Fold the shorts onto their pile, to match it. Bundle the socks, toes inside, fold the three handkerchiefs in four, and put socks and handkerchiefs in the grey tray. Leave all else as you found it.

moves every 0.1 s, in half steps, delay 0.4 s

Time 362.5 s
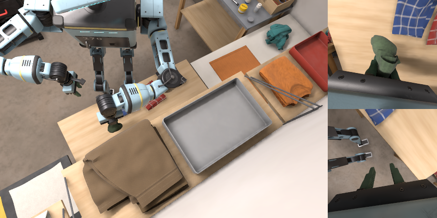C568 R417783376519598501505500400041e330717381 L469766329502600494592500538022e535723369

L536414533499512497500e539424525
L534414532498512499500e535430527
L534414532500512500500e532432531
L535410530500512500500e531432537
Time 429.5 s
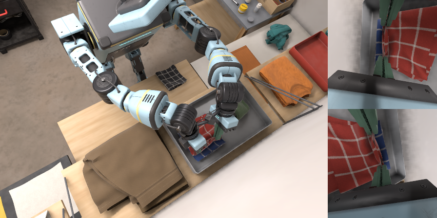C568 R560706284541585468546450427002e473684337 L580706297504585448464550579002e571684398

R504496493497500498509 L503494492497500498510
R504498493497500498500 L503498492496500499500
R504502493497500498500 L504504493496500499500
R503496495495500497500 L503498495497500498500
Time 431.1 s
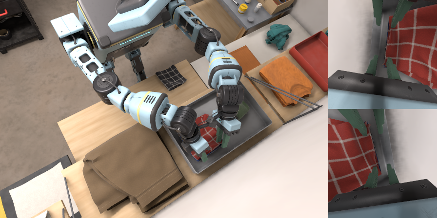C568 R564704277548577458542438434026e473685336 L584704290509577437468562572025e571686398

R478448538510500507504 L476448537511500505500
R473448542508500505500 L472450544511500505500
R472456544508500505500 L473456545509500504500
R476466537507500504500 L478464538508500503500
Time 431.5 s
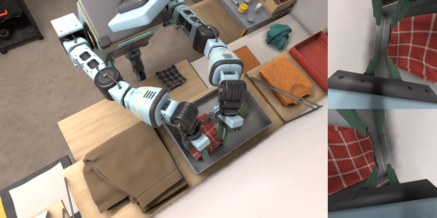C568 R563697280546579460543441432026e475681339 L583696293508579439467560573028e568682398

R481476528505500503500e481480500 L483476530
R489490517 L490488515
R497496505 L497496505502500501500
hold
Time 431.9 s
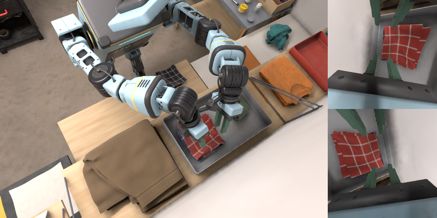C568 R557686289543583465545447428030e471674339 L577686302505583445465553577028e568675401

hold
hold
hold
L500502500
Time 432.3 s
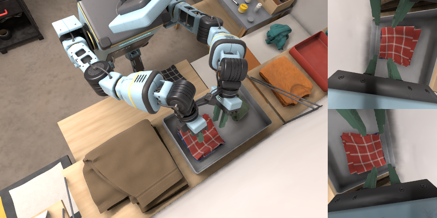C568 R555683292542584466546448428030e468672339 L575683305505584446465552578028e570673403

R503500499
hold
hold
hold
R498500499
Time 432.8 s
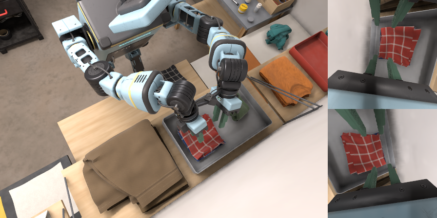C568 R555683292542584466546448428030e469672339 L575683305505584446465552578028e570673402

R495498508 L496496509500500500503
R485494526 L487492527
R475490546500500500503 L477488547498500499500
R466490564498500499500 L466488566
R461492575 L463490579
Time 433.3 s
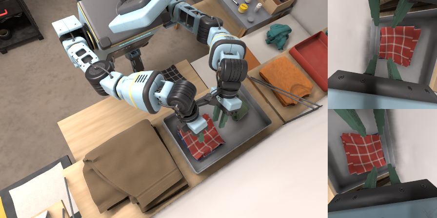C568 R555683292542584466546448428030e469672340 L575684305505584446465552578028e570673402

R458494582e443484484 L462496583
R458500587503502502500e453482491 L460502586503500502503
R457510591510502507500e467486495 L461508589509500504500
R461518592517502511500 L462518587517500507500
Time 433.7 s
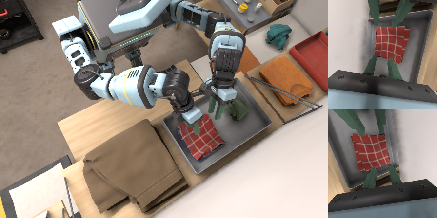C568 R550682301542584466545447428033e459671334 L570682314506584446465553577031e581673410

R464530589520504510500 L465532587521500509500
R470544586520504510500 L471542584521502509500
R484560576518500512500 L482560574521502509500
R497574563517496511500e511524490 L494574563518500509500
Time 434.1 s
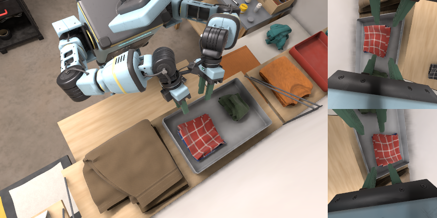C568 R540682320541585467545450427033e448668331 L561682333505585447464551578034e591673421

R507584555515496510500e518530490 L506582557516500508500
R510586550515498510500e523534491 L511586553516500508500
R512586551513498509500e526534493 L511586553514500507500
R514584552510498507500 L512584551511498505500
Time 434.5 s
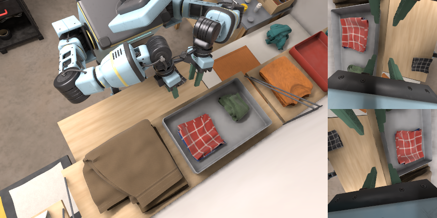C568 R534691339534592478547463420033e447670330 L555691351499592460462537585034e598677427

R517582551508498505500 L515582550509498504500e530536546
R519582551509498504500 L518582550509498504500
R519582551508500503500 L521582552509496504500
R519582551507500504500e537532505 L522580550508496503500
